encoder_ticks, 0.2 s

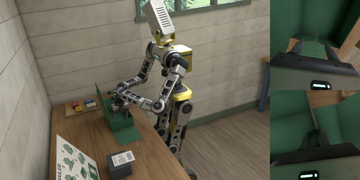R joints 18 16 -40 100 5 -84 35, 459 -110 24, 44 -3 -90, 10 -99 8, 33. L joints 42 27 -52 97 47 -100 -34, 447 134 87, 6 -1 -100, -99 -10 -6, 71. Torso joints 463. Base. Camera 585 1304 892, -19 -87 -45, -96 27 -10
2251,2228,1590,3182,2110,1090,2442,33,2529,2358,1454,3147,2581,908,1656,71,463,0,0,2048

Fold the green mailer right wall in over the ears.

2251,2233,1591,3182,2110,1091,2438,28,2519,2357,1444,3134,2573,921,1652,73,462,0,0,2048
